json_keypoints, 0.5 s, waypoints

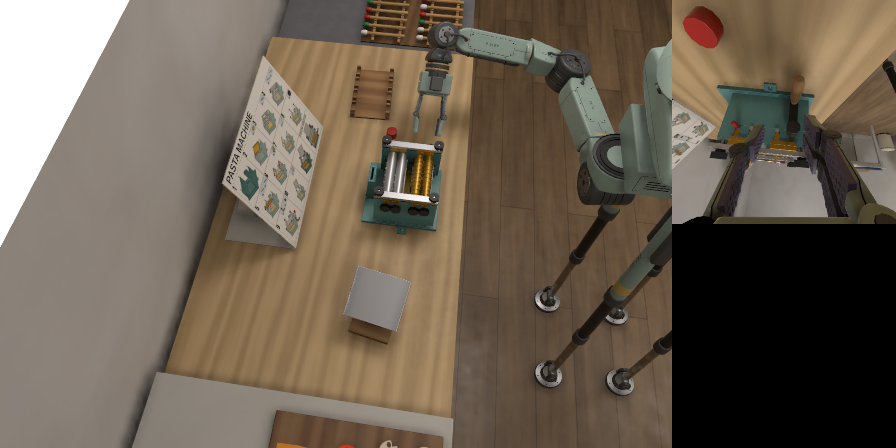R 670 -161 109, 3 74 -67, -100 -4 -9, 49. Base. Camera 704 968 1387, 11 -52 -85, -99 -17 -2
{"arm": {"points": [667.1, -249.8, 189.8, 704.5, -159.2, 112.5, 635.9, -162.2, 106.4]}, "base": [0.0, 0.0, 0.000]}

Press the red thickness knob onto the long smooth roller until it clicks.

{"arm": {"points": [697.0, -185.5, 233.5, 746.6, -150.6, 124.2, 680.6, -169.5, 110.6]}, "base": [0.0, 0.1, 0.000]}
